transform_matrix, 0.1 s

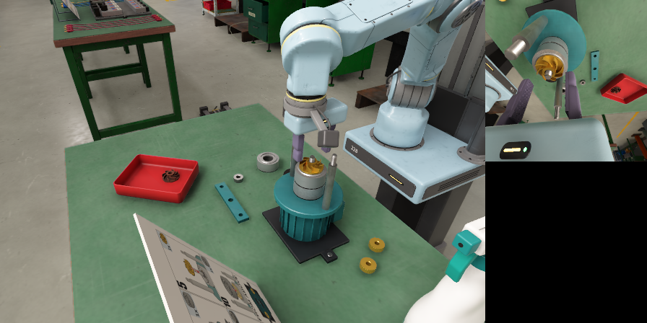R 604 225 1029, -1 0 -100, 100 1 -1, 52. Camera 901 626 1364, -33 -74 -58, -90 43 -2
matrix: -0.013 1.000 -0.009 0.604 1.000 0.014 0.002 0.225 0.002 -0.009 -1.000 1.029; gripper: 0.052

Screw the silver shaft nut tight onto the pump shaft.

matrix: -0.092 0.996 -0.009 0.601 0.996 0.092 0.001 0.209 0.002 -0.009 -1.000 1.066; gripper: 0.031
